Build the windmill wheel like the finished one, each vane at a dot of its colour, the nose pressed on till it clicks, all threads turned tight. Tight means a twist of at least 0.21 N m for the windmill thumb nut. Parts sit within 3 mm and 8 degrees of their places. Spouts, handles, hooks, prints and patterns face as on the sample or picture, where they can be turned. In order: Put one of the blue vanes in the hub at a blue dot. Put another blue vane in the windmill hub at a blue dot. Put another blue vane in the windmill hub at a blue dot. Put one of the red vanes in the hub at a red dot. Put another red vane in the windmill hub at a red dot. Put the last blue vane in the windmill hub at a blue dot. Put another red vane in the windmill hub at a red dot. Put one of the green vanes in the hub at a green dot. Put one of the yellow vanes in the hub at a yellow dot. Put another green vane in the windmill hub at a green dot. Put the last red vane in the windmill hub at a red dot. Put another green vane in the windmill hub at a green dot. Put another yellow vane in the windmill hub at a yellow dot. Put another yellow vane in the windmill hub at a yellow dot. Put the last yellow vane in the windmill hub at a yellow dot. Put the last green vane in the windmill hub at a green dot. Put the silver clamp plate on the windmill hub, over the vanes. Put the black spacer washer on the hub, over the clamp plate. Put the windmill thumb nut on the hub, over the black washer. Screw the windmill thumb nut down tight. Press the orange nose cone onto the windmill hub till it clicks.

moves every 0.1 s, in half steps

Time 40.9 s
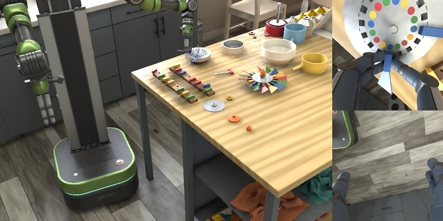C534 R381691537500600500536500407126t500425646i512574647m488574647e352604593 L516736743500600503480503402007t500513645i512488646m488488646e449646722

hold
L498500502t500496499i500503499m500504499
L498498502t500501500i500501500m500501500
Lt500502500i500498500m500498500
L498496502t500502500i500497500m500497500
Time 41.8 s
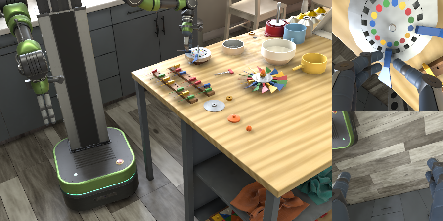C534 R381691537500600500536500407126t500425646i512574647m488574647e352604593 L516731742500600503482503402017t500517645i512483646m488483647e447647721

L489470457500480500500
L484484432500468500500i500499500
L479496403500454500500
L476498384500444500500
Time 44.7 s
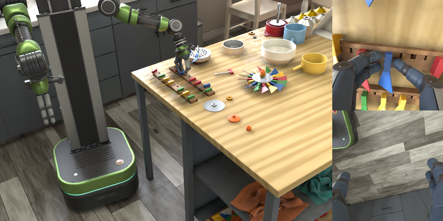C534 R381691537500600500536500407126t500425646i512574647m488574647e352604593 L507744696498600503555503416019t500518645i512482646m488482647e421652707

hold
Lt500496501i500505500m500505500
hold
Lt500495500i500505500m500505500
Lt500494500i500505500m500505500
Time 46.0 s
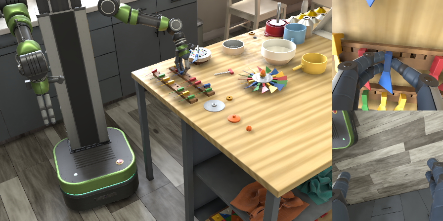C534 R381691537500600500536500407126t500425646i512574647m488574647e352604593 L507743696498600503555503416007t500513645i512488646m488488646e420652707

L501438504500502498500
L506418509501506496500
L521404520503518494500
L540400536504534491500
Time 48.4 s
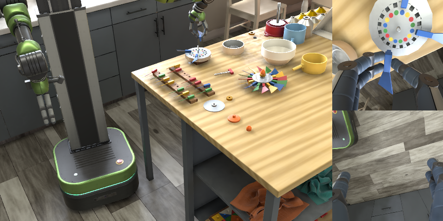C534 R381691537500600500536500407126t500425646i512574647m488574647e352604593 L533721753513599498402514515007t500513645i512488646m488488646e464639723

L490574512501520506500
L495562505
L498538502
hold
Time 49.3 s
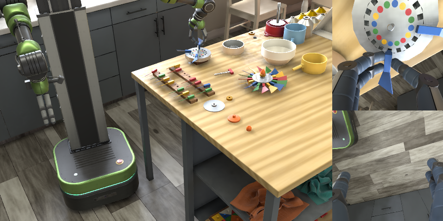C534 R381691537500600500536500407126t500425646i512574647m488574647e352604593 L533731754511599498403512521007t500513645i512488646m488488646e471635725

L496502501
L496502501
L496504501
L498504502
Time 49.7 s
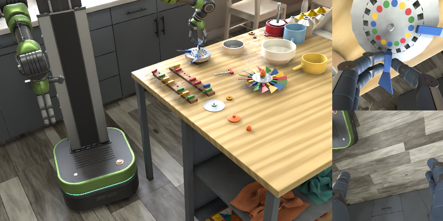C534 R381691537500600500536500407126t500425646i512574647m488574647e352604593 L533732754511599498403512521007t500513645i512488646m488488646e471635726

L498506502
L498510502
L498512500
L500512500
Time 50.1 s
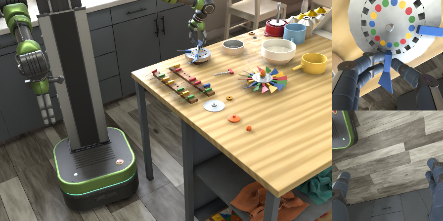C534 R381691537500600500536500407126t500425646i512574647m488574647e352604593 L532734754511599498403512521007t500513645i512488646m488488646e473633726

L500510500
L498508502
L498506502
hold
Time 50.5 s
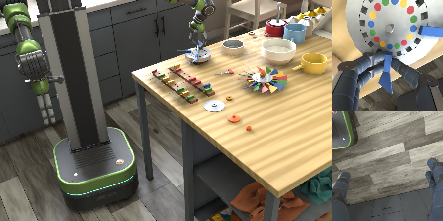C534 R381691537500600500536500407126t500425646i512574647m488574647e352604593 L533736754511599498403511521007t500512645i512488646m488488646e475632727

hold
hold
hold
L498500502t500496499i500504499m500504499
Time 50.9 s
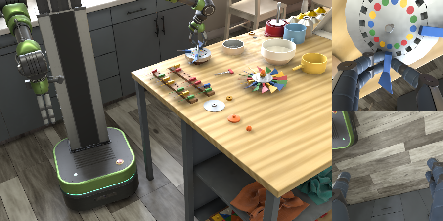C534 R381691537500600500536500407126t500425646i512574647m488574647e352604593 L533736754511599498403511521007t500512645i512488646m488488646e475631727

L498498502t500500501i500501500m500501500
Lt500502500i500498500m500499500
L498496502t500503500i500497500m500497500
L496488501t500504499i500496499m500496499
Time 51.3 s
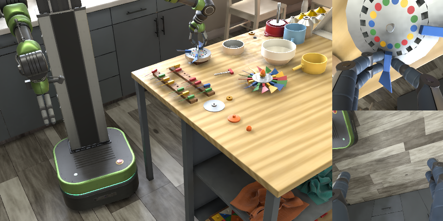C534 R381691537500600500536500407126t500425646i512574647m488574647e352604593 L533735754511599498403511521012t500515645i512485647m488486647e475632727

L496472499i500497500
L493446495500502500500t500503500
L488426488500506500500i500498500m500498500
L473434467500516502500
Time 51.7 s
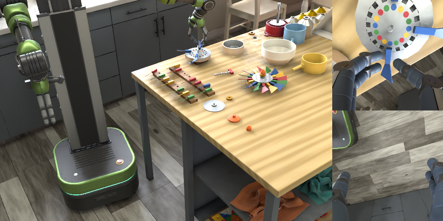C534 R381691537500600500536500407126t500425646i512574647m488574647e352604593 L532726753511599498403511523018t500518645i512483646m488483646e468637724

L459454444500526502500i500499500
L443478419501538504500
L434492403501546504500
L427498394501550504500
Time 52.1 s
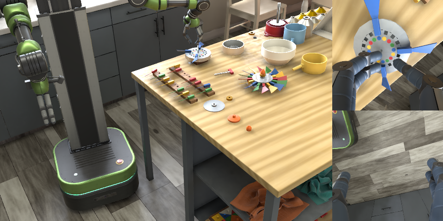C534 R381691537500600500536500407126t500425646i512574647m488574647e352604593 L523722738508600497411509544019t500518645i512482646m488482646e454645716

L426500391501552504500
L424498389501552504500
L424500391503552505500
L429512398503550505500
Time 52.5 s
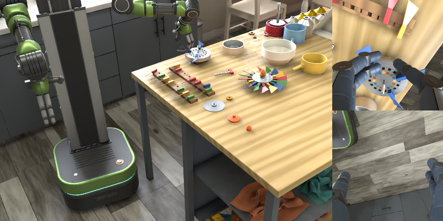C534 R381691537500600500536500407126t500425646i512574647m488574647e352604593 L510723719504600497429506570019t500518645i512482646m488482646e437650708

L435528407503546505500
L450556428502536502500
L464576449500524502500
L478574474
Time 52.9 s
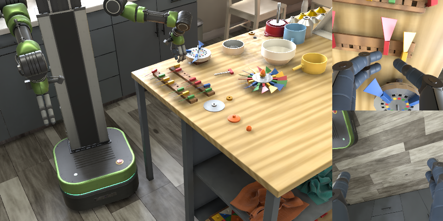C534 R381691537500600500536500407126t500425646i512574647m488574647e352604593 L502733707502600498444503583019t500518645i512482646m488482646e428651706

L490554490
L496528499
hold
hold
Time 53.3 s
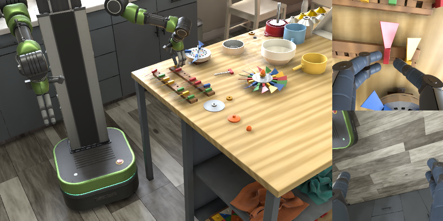C534 R381691537500600500536500407126t500425646i512574647m488574647e352604593 L501738706502600497445503583019t500518645i512482646m488482646e430651706

hold
L500506500
L502514498
L502524498
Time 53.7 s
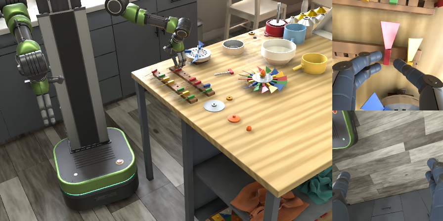C534 R381691537500600500536500407126t500425646i512574647m488574647e352604593 L501740706502600497445503583019t500518645i512482646m488482646e430651706

L500526498
L500522500
L498516500
hold
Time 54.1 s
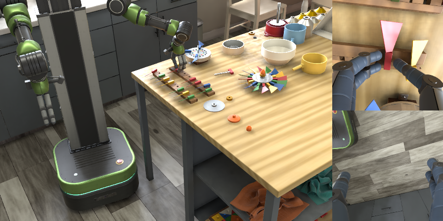C534 R381691537500600500536500407126t500425646i512574647m488574647e352604593 L502743705502600497445504583019t500518645i512482646m488482646e433651705

hold
L498500502
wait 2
Lt500497500i500503500m500503500
Li500504500m500504500
Lt500496500i500504500
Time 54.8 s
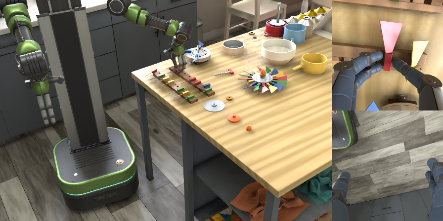C534 R381691537500600500536500407126t500425646i512574647m488574647e352604593 L502744705502600497445504583015t500516645i512484646m488484646e433651705

Lt500496500i500504500m500504500
Li500504500m500504500
Lt500496500i500504500m500504500
Lt500499500i500501500m500501500
Lt500496498i500503498m500503498
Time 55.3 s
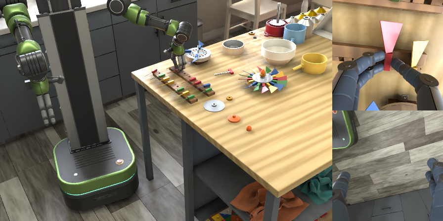C534 R381691537500600500536500407126t500425646i512574647m488574647e352604593 L502744705502600497445504583009t500514646i512487647m488487647e433651705

Lt500492496i500506497m500506497
Lt500491496i500507497
Lm500506498
L498494502
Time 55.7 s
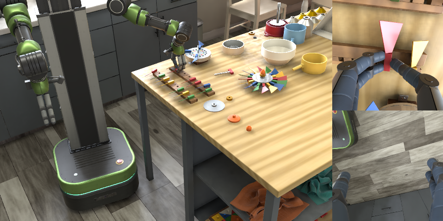C534 R381691537500600500536500407126t500425646i512574647m488574647e352604593 L501744705502600497445504583008t500512644i512488646m488487646e433651705

L498488502
L498474502
L500456502500502500500
L501432504500506500500
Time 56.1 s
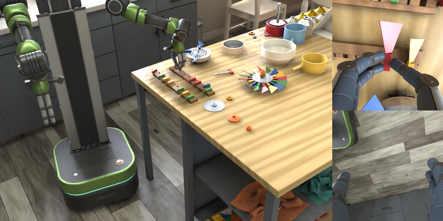C534 R381691537500600500536500407126t500425646i512574647m488574647e352604593 L502739705502600497445504584008t500512644i512488646m488487646e431651705

L504414513500512500500
L511406530500528500500
L520408550500546500500
L528422570500566500500
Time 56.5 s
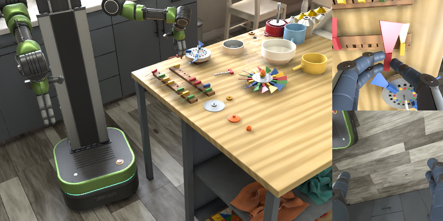C534 R381691537500600500536500407126t500425646i512574647m488574647e352604593 L504723711501600496462504593008t500512644i512488646m488487646e426652706

L536442586500580500500
L540464594500590500500
L540482596502592500500
L540494596502594498500
